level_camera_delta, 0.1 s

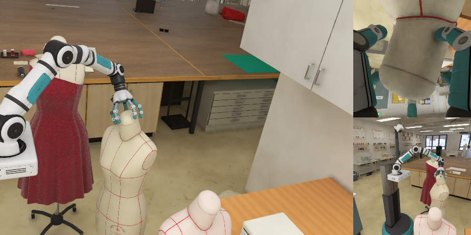R -112 909 1665, 38 81 -45, 87 -48 -12, 122, tips 0 -72 147, 64 -21 147, 40 55 147, -40 55 147, -64 -21 147. Camera 2149, 7 46 89, 99 -15 0

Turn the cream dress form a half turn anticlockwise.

R501503499500500500485t500508500i495502500m494491500r503497500l508503500
